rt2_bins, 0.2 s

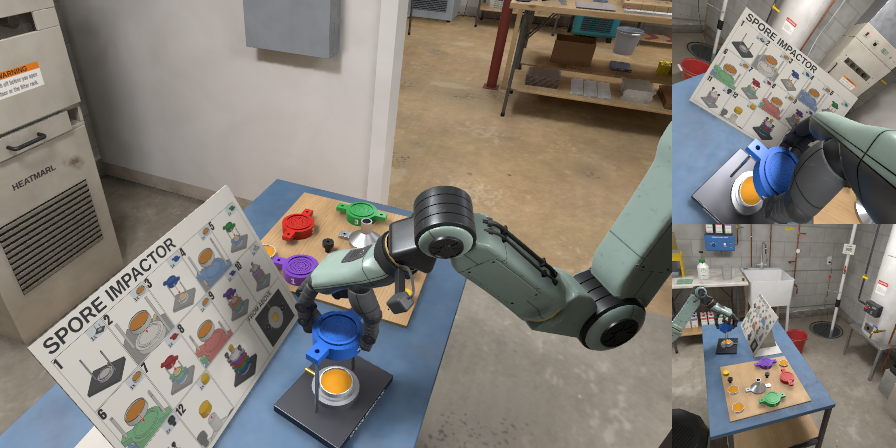R 267 440 962, 0 0 -100, 82 57 0, 71, tips 20 11 149, 31 102 150, 8 101 150, -13 52 67. Base. Camera -191 699 1520, 72 -39 -57, -46 -89 3

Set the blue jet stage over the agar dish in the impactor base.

0 128 128 123 128 128 128 130 128 128 128 128 128 128 128 128 128 128 128 128 128 128 128
